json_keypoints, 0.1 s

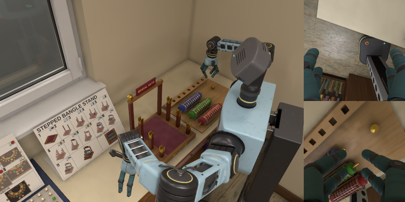R 320 -612 173, 0 1 -100, -84 -54 0, 24, tips 19 -20 131, 19 20 131, -19 20 131, -19 -20 131. L 367 299 256, 0 0 -100, 0 -100 0, 112, tips 19 66 131, 19 -66 131, -19 -66 131, -19 66 131. Base. Camera 50 791 1174, 32 -67 -66, -90 -43 0
{"right": {"points": [320.5, -613.1, 292.6, 338.6, -600.1, 172.6, 301.6, -623.8, 172.5], "thumb": [18.7, -20.3, 131.3], "index": [18.6, 19.9, 131.0], "middle": [-18.6, 20.2, 131.4], "ring": [-18.6, -19.6, 131.4]}, "left": {"points": [367.7, 299.1, 376.1, 367.5, 233.1, 256.2, 367.5, 364.8, 256.1], "thumb": [18.6, 66.1, 131.0], "index": [18.6, -66.2, 131.0], "middle": [-18.6, -66.2, 131.0], "ring": [-18.6, 66.2, 131.0]}, "base": [0.0, 0.0, 0.000]}

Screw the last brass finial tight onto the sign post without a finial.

{"right": {"points": [300.4, -652.9, 258.7, 315.9, -637.3, 138.7, 284.5, -668.2, 138.7], "index": [18.6, 19.4, 130.7], "middle": [-18.6, 20.3, 131.3], "ring": [-18.6, -19.1, 131.5]}, "left": {"points": [367.6, 299.0, 376.2, 367.5, 233.0, 256.2, 367.5, 364.7, 256.1]}}
